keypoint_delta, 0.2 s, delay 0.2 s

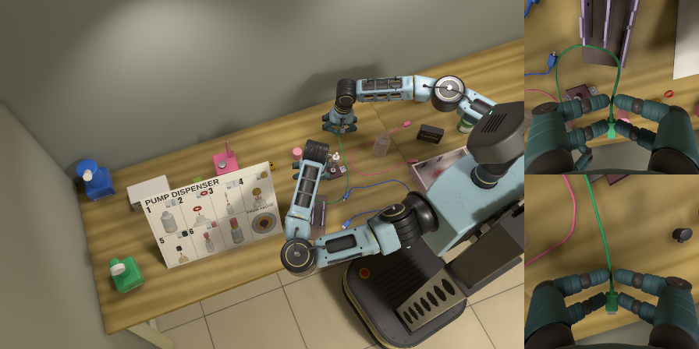R 234 1426 919, -1 100 -1, -100 -1 7, 4, tips 19 -10 109, 19 10 109, -19 13 112, -19 -14 112. L 120 1362 703, 0 98 18, -100 0 -1, 3, tips 19 10 109, 19 -10 109, -19 -11 109, -19 11 109. Base. Camera 1472, -3 89 46, 100 3 0

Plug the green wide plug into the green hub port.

R567425457472487580482486569t500500500i500500500m500484487r500517487 L523432481543491534532489520t500499500i500501500m500522475r500478475 B500500500
